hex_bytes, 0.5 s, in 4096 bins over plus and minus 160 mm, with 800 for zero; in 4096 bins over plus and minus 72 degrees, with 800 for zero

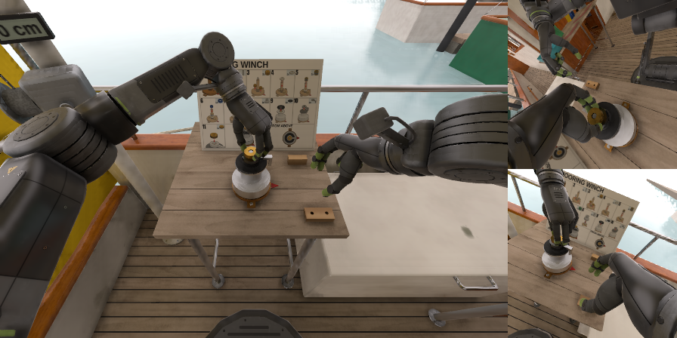R 143 298 251, -34 94 0, -1 0 100, 56, tips 15 11 124, 24 83 126, 6 82 125, -10 40 66, -22 40 59. L -7 324 359, 0 100 0, -81 0 59, 27, tips 15 -24 124, 24 -66 125, 6 -66 125, -10 -41 57, -21 -41 52. Base. Head 0 38. Camera 470, 0 74 68, 100 0 0

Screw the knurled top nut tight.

80580180180080080068E8008008008008008008008008008008008008008008007FF7EE80180F800822DF780E7FA801800800800800800800800800800800800800800800800800800
